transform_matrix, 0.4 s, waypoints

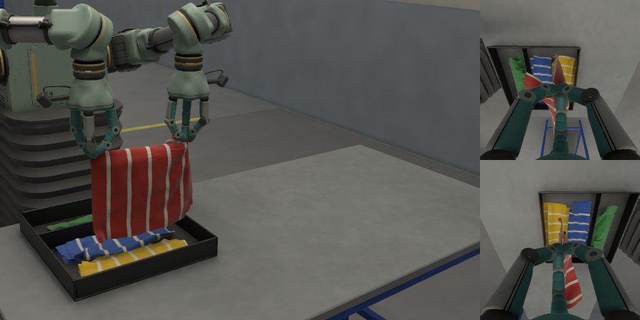R 581 -114 277, 0 0 -100, -86 50 0, 0, tips 0 -4 146, 6 9 146, -8 1 140. L 583 106 276, -1 1 -100, 86 51 0, 2, tips 0 4 146, 3 -9 146, -13 -5 144. Base. Camera 1600 -522 655, -75 57 -34, 59 80 4
right matrix: -0.502 -0.865 0.003 0.581 -0.865 0.502 -0.001 -0.114 0.000 -0.003 -1.000 0.277; gripper: 0.000; thumb: 0.000 -0.004 0.146; index: 0.006 0.009 0.146; middle: -0.008 0.001 0.140
left matrix: -0.507 0.862 -0.008 0.583 0.862 0.507 0.007 0.106 0.010 -0.003 -1.000 0.276; gripper: 0.002; thumb: 0.000 0.004 0.146; index: 0.003 -0.009 0.146; middle: -0.013 -0.005 0.144
base: 0.000 0.000 0.000

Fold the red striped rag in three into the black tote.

right matrix: -0.502 -0.865 0.003 0.581 -0.865 0.502 -0.005 -0.113 0.003 -0.005 -1.000 0.277; gripper: 0.023; thumb: 0.000 0.019 0.129; index: -0.023 -0.013 0.120; middle: 0.011 -0.006 0.127
left matrix: -0.507 0.862 -0.008 0.583 0.862 0.507 0.004 0.107 0.008 -0.005 -1.000 0.276; gripper: 0.024; thumb: 0.000 -0.020 0.129; index: -0.023 0.013 0.120; middle: 0.013 0.008 0.125
base: 0.000 -0.027 0.000
